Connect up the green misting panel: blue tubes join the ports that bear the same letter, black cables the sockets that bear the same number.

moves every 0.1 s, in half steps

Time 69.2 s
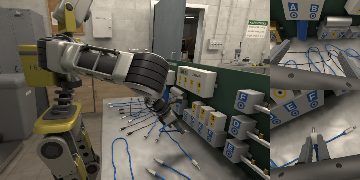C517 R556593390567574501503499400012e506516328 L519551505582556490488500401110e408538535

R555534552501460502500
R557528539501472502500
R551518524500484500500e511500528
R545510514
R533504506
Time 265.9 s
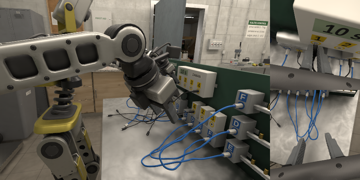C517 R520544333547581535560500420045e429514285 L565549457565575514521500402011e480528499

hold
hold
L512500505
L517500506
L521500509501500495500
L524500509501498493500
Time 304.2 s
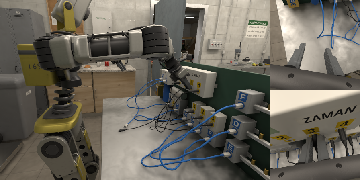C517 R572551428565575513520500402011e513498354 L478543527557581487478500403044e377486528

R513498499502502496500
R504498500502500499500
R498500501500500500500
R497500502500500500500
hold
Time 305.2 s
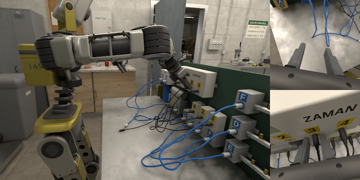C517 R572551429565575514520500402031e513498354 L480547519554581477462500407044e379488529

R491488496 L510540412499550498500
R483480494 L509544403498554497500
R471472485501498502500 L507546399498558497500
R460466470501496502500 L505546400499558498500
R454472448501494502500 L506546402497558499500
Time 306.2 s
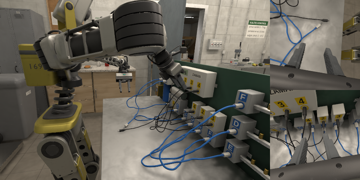C517 R551543398560577522534501406038e501494319 L484572467508577437401500487044e417516541

R447504390498486504500 L505546407497558499500e611570473
R447506390498486504500 L505546407497556499500
R447504390498486504500 L502546407497556499500
R447504390498486504504 L503546408498556501500
R448504392499484503500 L504546410498556501500
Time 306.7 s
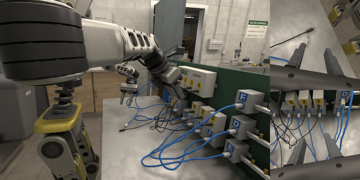C517 R537543369555578528546500411042e473501293 L485584442474576440408500539044e447534530

R449504391499484503500 L503544413498556501500
R448502389498486504500 L505540419497552499500
R448502392498486504503 L503536429497546499500
R451502401498486504500e392544497 L503528448498534501500
R457504412498488504500 L502518467500522500500
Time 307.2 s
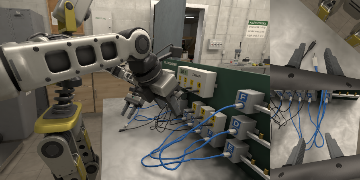C517 R524544341549580535557501418045e439513285 L486594424451574454431500573044e467543507

R468502435498490501500 L502510483500510500500
R478502457498494501500
R490502478 L500500500500500500500
hold
hold
hold
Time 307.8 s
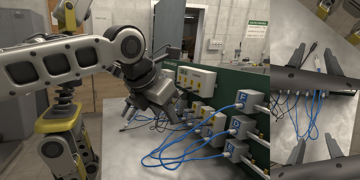C517 R520544333547581536560500420045e429516286 L486595423450574456434500575044e469544504

hold
hold
R503500501
hold
hold
hold
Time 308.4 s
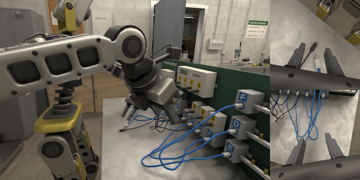C517 R520544333547581536560500420045e430516286 L486594423450574455433500575044e469544504

L496514498500500500497
L492530493500502500489
L486548487500504500500
L482558485
L485554486500502500500
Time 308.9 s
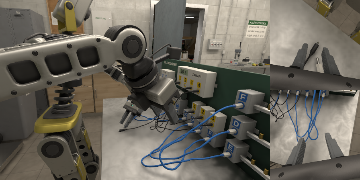C517 R520544333547581536560500420045e430516286 L484604421449574456435500576033e468548501

L488544491
L493530492
L495518496500500500497
hold
L500502500
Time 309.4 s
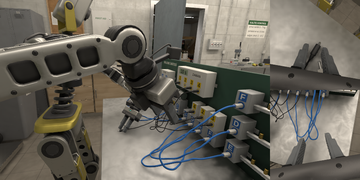C517 R520544333547581536560500420045e430516286 L482611419449574457435500576030e467551498

L500500500499500498470
hold
hold
hold
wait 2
L503492501
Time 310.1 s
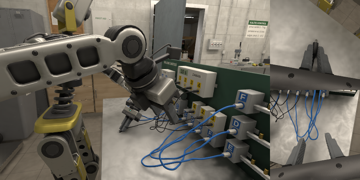C517 R520544333547581536560500420045e430516286 L482611419449574456435501576011e467551498

L505480504
L510464506500496500500
L515452505501490502500
L521446504500480500500
L527446503500468500500
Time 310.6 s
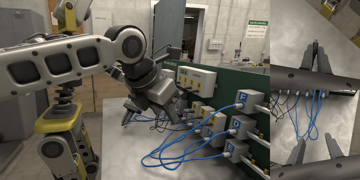C517 R520544333547581536560500420045e430516286 L486600420454574451427500569011e467547502

L533446502500456500500
L538448499500446500500
L541450500500442500500
L542450501500442500500
L542452501500442500500
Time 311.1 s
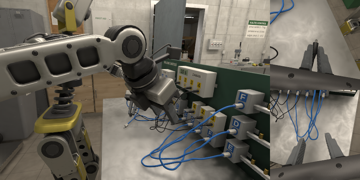C517 R520544333547581536560500420045e430516286 L495587421480575437405500531011e462543513

L543452503500440500500
L544452505500440500500
L548454507498442501500
L554458511498442501500
L559462515500440500500e506484506
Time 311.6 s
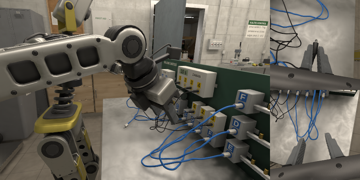C517 R520544333547581536560500420045e430516286 L509574423519574436404500472011e460538519

L563464517500440500500
L565466518500440500500
L565464518500440500500
L565466521500440500500
L566466522500440500500
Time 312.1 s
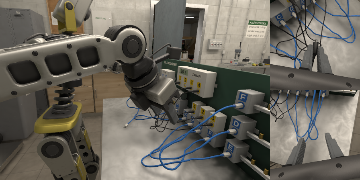C517 R520544333547581536560500420045e430516286 L526565428550574455433500426011e464537516

L564466523500440500500
L561464523500440500500
L561464523500440500500
L559466524500442500500
L559466524500442500500
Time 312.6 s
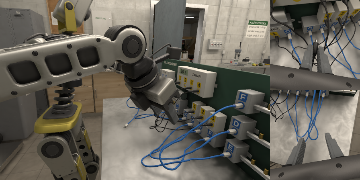C517 R520544333547581536560500420045e430516286 L543555435565575488481500402011e474535504

L558468525500444500500
L556470521502448499500
L553478520502458499500e532462459
L551488517500472500500e525458474
L547496514499486498500e516470484
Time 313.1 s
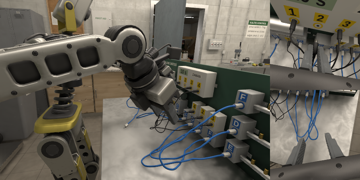C517 R520544333547581536560500420045e430516286 L557550440565575513519501402011e483527492

L542504509499494498500
L531506506
L520504503
L508500502
L503500501
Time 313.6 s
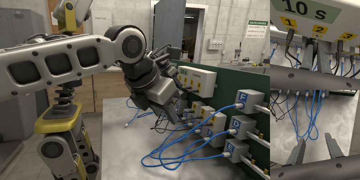C517 R520544333547581536560500420045e430516286 L563551442566574514521500402011e485525490

hold
hold
L505500501
L511500503499500503500
L514500504
L514500504
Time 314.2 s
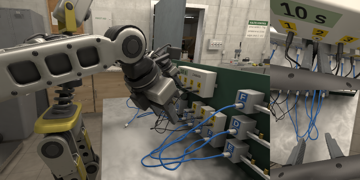C517 R520544333547581536560500420045e430516286 L565551442565575514521500402011e485525489

L514498504
L513498502
L511500503
hold
hold
hold
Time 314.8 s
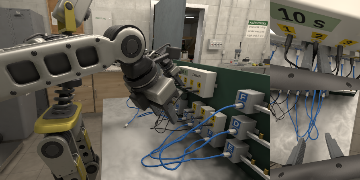C517 R520544333547581536560500420045e430516286 L567550442564575514521500402011e486524488

L513500506501500497500
L517500509
L519500510501498495500
L522500510
L524500514
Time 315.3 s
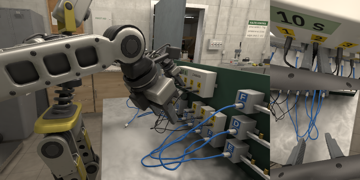C517 R520544333547581536560500420045e430516286 L568550443565575514521500402011e486524488

L524500514
L524500514501498495500
hold
hold
L518500511501498495500
L510500506501498497500
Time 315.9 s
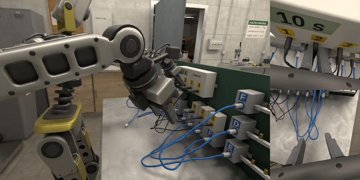C517 R520544333547580536560500420045e430516286 L568551443564575514520500402011e486524488

L504500502500500500500
L497500499
L497500499501500502500
hold
hold
hold
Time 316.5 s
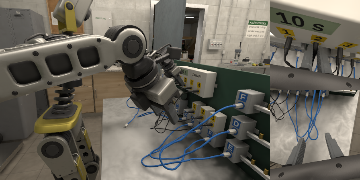C517 R521544333547581536560500420045e430516286 L568550443564576514520501402011e486524488

L497500499500500500510
L497500499500500500504
hold
hold
L500500500500500500509
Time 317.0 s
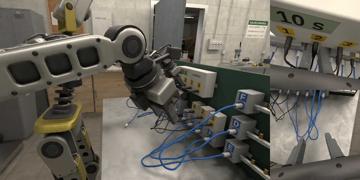C517 R520544333547581536560500420045e430516286 L568551442564576514520501402015e486524488

hold
L496494500500500500510
L490486499
L476476495
L461470492500502500500
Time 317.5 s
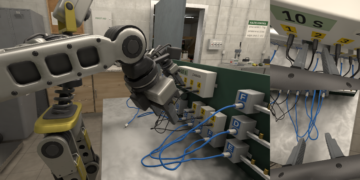C517 R520544333547581536560500420045e430516286 L564547442564575514520501402031e486523489

L441474490500508500500
L424486488500514500500
L410502487500518500500
L402514485500522500500
L402524485500528500500
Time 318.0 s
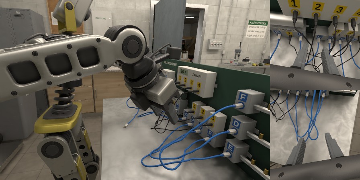C517 R520544333547581536560500420045e430516286 L544545438566575505507501400031e481526499

L408530488499532498500
L421538490498540501503
L436544493499548503500
L449548495500556500500
L455552498500560500500
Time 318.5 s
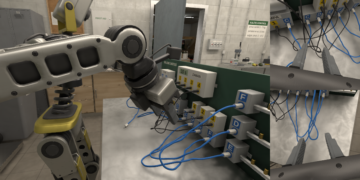C517 R520544333547581536560500420045e430516286 L524557436562574475462501407034e468533514

L456552500498560501503
L456550500498560501500
L454550501500560500500
L454550503500562500500
L454550503500562500504
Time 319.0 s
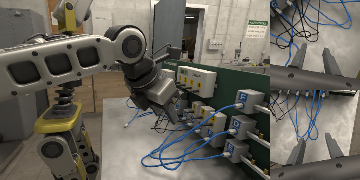C517 R520544333547581536560500420045e430516286 L512570436539575446419500441041e453533526

L454550503500560500500
L452552504500562500500
L453552506500562500500
L453552506500562500503
L453554506500562500500
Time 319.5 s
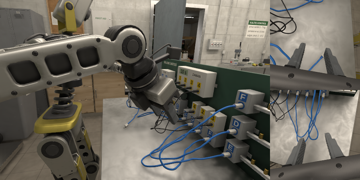C517 R520544333547581536560500420045e430516286 L499584437504575433400499493044e449533528

L457550506500560500500
L461546508500556500500
L467540507500544500500
L478528506500530500500
L488516502500518500503
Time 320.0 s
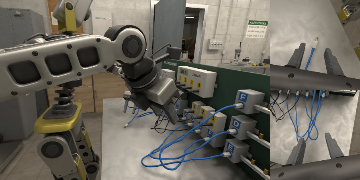C517 R520544333547581536560500420045e430516286 L491594439478574437405499532044e453538524

hold
hold
hold
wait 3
L500508496500504500495
L496520489499508498486
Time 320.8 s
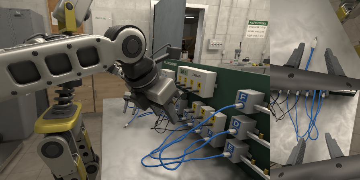C517 R520544333547581536560500420045e430516286 L490596438476574437407500536047e454539523

L491536480499512498500
L490548474502514499480
L491550475502512499500
L493544479500510500500
L494536485
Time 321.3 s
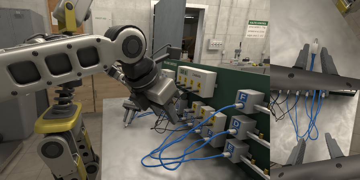C517 R520544333547581536560500420045e430516286 L488606433470574440411500545027e457545516

L496526489e506506490
L497518495
L499512498
hold
hold
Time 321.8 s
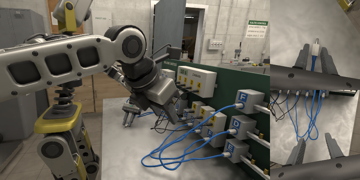C517 R520544333547581536560500420045e430516286 L487611431470574440411500545027e458546514

L500500500499500498473
hold
hold
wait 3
L501490502
L500480504
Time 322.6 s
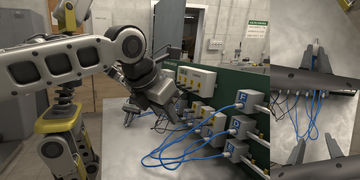C517 R520544333547581536560500420045e430516286 L487610431470574440411501545012e458546515

L500466512500498500500
L494460522501492502500
L481462539501482502500
L463472553500472500500
L448486566500462500500
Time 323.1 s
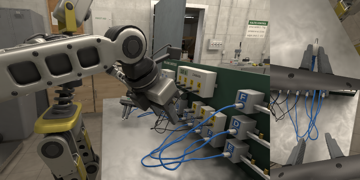C517 R520544333547581536560500420045e430516286 L483601439478575437406500534012e449540525

L441494578500456500500
L444498587501452502500
L454496593501450502500
L464496599501450502500
L473494605503450501500
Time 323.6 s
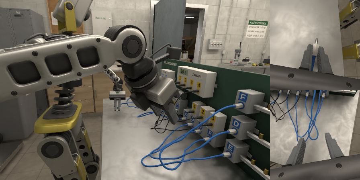C517 R520544333547581536560500420045e430516286 L470600462506575434400500490012e418524540

L479494609503448501500
L484492610504448500500
L494490611504448500500
L507488609503446501500
L523484609503442501500
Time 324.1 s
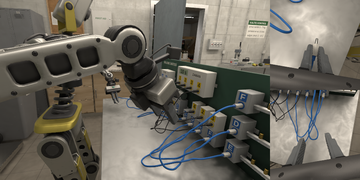C517 R520544333547581536560500420045e430516286 L467597492536577447417500444012e400504540

L538480607504440502500
L549478606502440503500
L554478603501440502500
L557478592500446500500
L560480577500454500500e514496504
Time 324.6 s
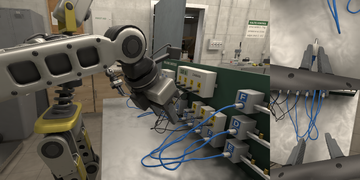C517 R520544333547581536560500420045e430516286 L479592519556578473457500410012e398497539

L565484562502460499500e522510506
L568486551501464497500
L571488547499466498500
L582486550499466498500
L594486552501464497500
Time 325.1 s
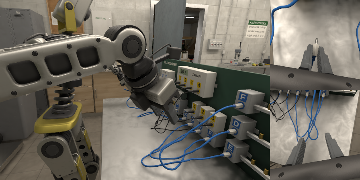C517 R520544333547581536560500420045e430516286 L498588534562578493488500401012e404505541

L603492547500464496500
L608500540500468496500
L605514530501474495500
L595526522501478495500
L580532515501484497500
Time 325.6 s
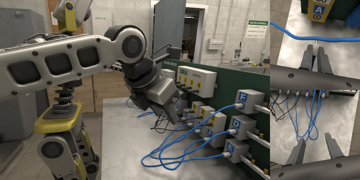C517 R520544333547581536560500420045e430516286 L523589543565575509513500401012e420529539

L566532511501490497500
L553528509e553530479
L543520508502498499500
L533510506
L522506502
